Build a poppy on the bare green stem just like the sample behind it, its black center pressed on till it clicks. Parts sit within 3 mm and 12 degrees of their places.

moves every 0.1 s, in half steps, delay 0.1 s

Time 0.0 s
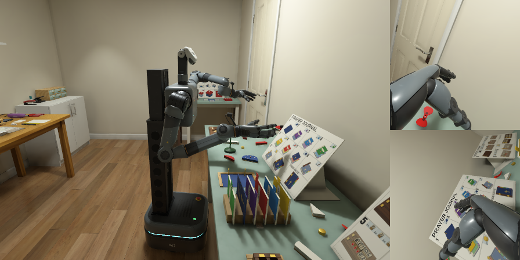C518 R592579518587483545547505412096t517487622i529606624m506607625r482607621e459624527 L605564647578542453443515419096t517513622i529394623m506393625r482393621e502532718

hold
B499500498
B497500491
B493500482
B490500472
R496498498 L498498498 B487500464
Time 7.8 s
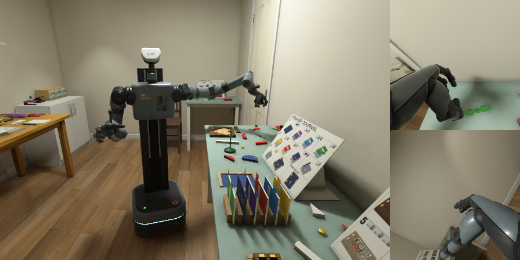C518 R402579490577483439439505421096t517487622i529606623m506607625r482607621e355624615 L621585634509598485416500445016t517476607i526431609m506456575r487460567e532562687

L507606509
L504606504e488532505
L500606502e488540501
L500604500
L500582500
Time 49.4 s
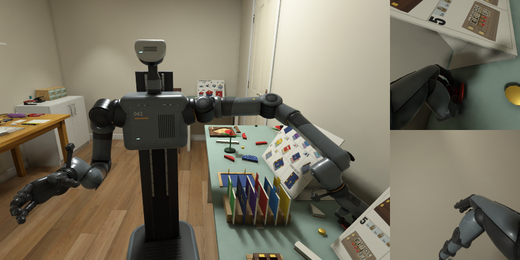C518 R411579362568483429428505431096t517487622i529606623m506607625r482607621e382624492 L634633395522597513431506572005t517470607i525441609m506456569r487460561e581546481

L486426501494500498500t501496499i500504498m500500497
L472406502490502495500t501498500i500502499m500500497r500499498
L460400501484506495500i500503499m500499498
L450404502482506493500t501497499i500503498r500498500
L444406502480506493500t501496498i500504498r500499499
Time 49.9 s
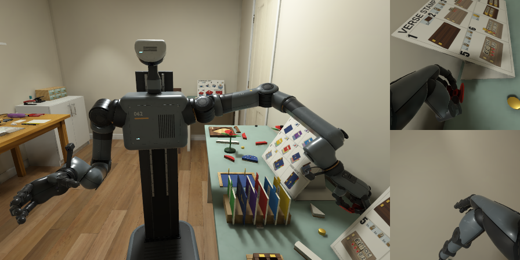C518 R411579362568483429428505430096t517487622i529606623m506607625r482607621e382624492 L626609395527596501434518573006t517470608i525441609m506456565r487459558e579533493

L442408502478508492500t501495498i500505498m500500499r500499499
L440410504476508492500t501494498
L438412504477508490500i500506497m500500499r500499499
L436412504477508490500
L436414504476508492500t501493498i500507497e474478550
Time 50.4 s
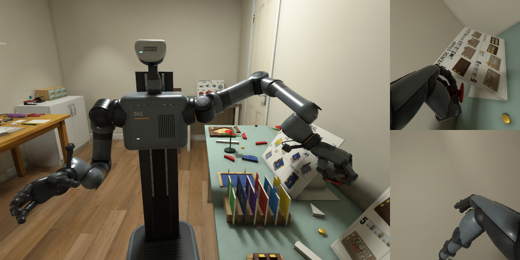C518 R411579362568483429428505431096t517487622i529606623m506607625r482607621e382624492 L608582396536590476443541571005t517470607i525441609m506455564r486457557e573522508

L436416504476508492500m500500499e477486548
L438416504477508490500
L438416502475508490500
L436416502474508492500
L436416504476508492500
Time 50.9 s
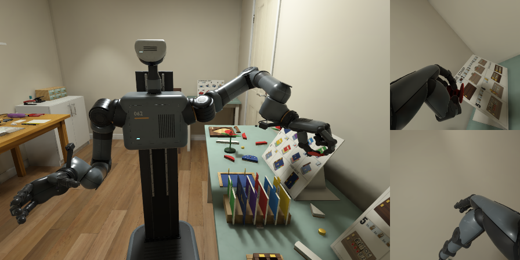C518 R411579362568483429428505431096t517487622i529606623m506607625r482607621e382624492 L592561396540580455451560564005t517469607i525441609m506455563r486457557e566519520

L438420504477508490500
L454438501482506493500
L472462500488504495500
L488484499t502494498i500506497
L496496500t501496499i499504498
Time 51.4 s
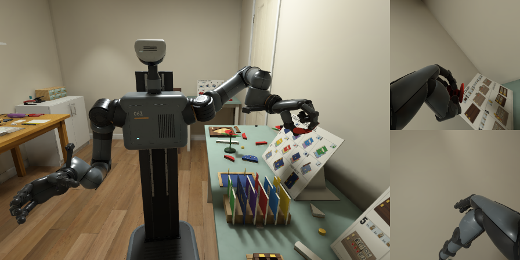C518 R411579362568483429428505430096t517487622i529606623m506607625r482607621e382624492 L581546396542570443458571557005t517470607i525441609m506455563r486457557e563519525

Lt501497499m500500502r500501501
Lr500501502
Lm500500503
Lr500500502 B496500500
B490500500
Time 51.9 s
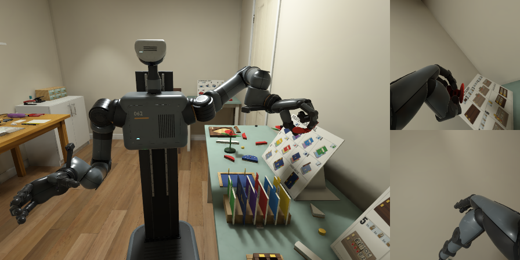C518 R411579362568483429428505430096t517487622i529606623m506607625r482607621e382624492 L581547396542571443458571557005t517470608i525441609m506455566r487458559e563519526

B482500500
B475500500
B467500499
B461500499
B455500499
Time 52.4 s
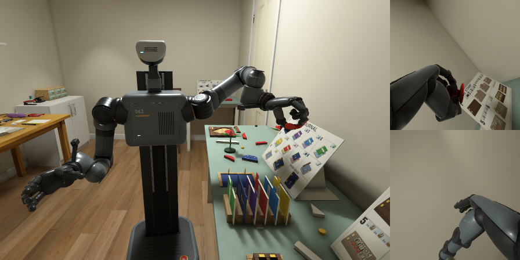C518 R408579377568483429428505431096t517487622i529606623m506607625r482607621e380624507 L579547411542571443458571557005t517470608i525441609m506455567r487458559e561519540

B449500499
B444500499
B440500499
B436500499
B432500499
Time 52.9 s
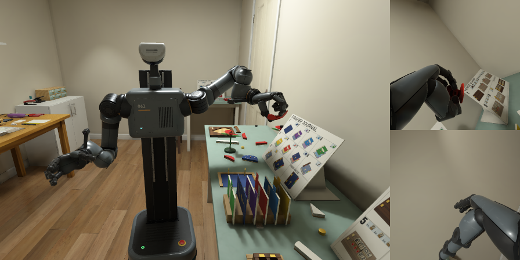C518 R404579408568483428428505431096t517487622i529606623m506607625r482607621e375624538 L574546441542571443458571557005t517470608i525441609m506455567r487458559e556519571

B430500499
B429500499
B428500498
B428500498
B429500498
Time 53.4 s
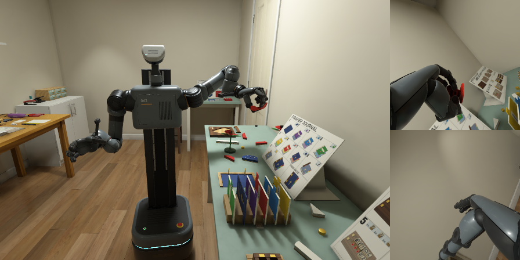C518 R397579447567483428428505431096t517487622i529606623m506607625r482607621e370624577 L568546479541571442459571557005t517470608i525441609m506455567r487458559e551519609

B431500499
B434500499
B437500499
B441500499
B445500499
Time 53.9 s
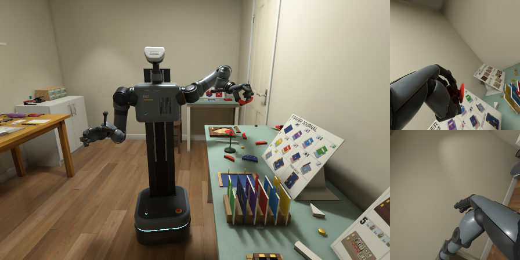C518 R392579482567483428427505431096t517487622i529606623m506607625r482607621e365624612 L563546514541570442459571557005t517470608i525441609m506455567r487458559e546519643

B450500499
B456500499
B462500500
B469500500
B476500500
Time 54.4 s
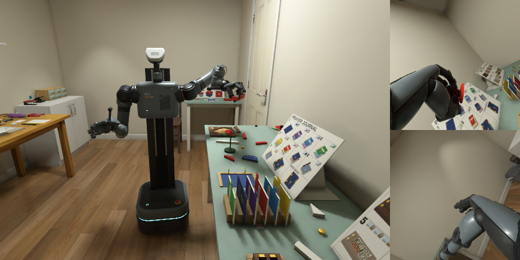C518 R389578505567483428427505432096t517487622i529606623m506607625r482607621e362624635 L560546537541570442459571557005t517470608i525441609m506455567r487458559e543519666

B483500499
B491500500
B498500504
B500500516
B500500534
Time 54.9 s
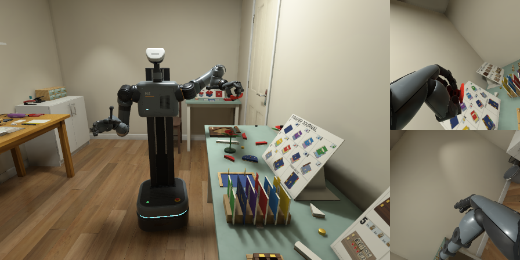C518 R390579509568483428428505431096t517487622i529606623m506607625r482607621e361624639 L560546542542571443458571557005t517470608i525441609m506455567r487458559e542519672

R504498502 L504500504 B500500551
B500500561
B500500565
L500500500 B501500562
B501500554
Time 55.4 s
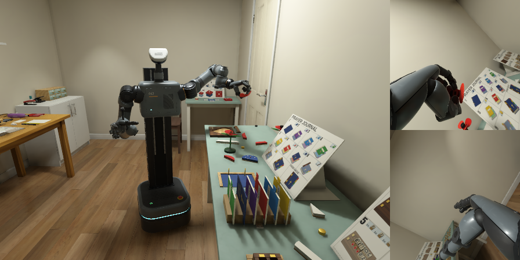C518 R422579503582483445445505417096t517487622i529606623m506607625r482607621e366624624 L581546573553571453447571546005t517470608i525441609m506455567r487458559e535519696

B500500540
B500500523
R498500500 L498498498
R496502498 L496500494
hold
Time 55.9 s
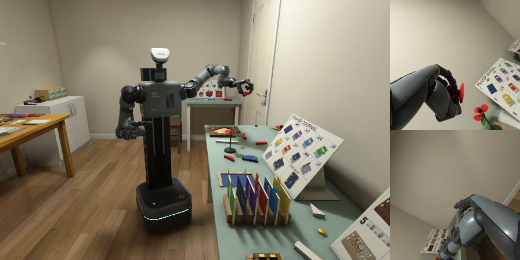C518 R433579503586483452452505413096t517487622i529606623m506607625r482607621e368624619 L586546585557571457443571542005t517470608i525441609m506455567r487458559e531519704

hold
hold
hold
hold
L498520498
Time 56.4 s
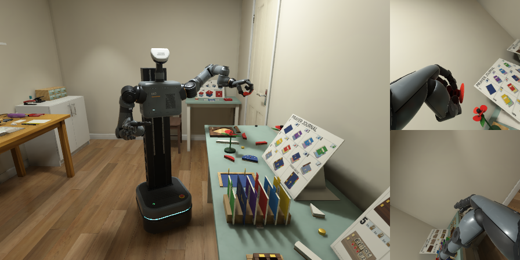C518 R433579503586483451452505413096t517487622i529606623m506607625r482607621e368624619 L586546585557571457443571542005t517470608i525441609m506455567r487458559e531519703

L496544498502500502500
L485568487510498507500
L472580472519498511500
L463572459525496516500
L457558455531496520500
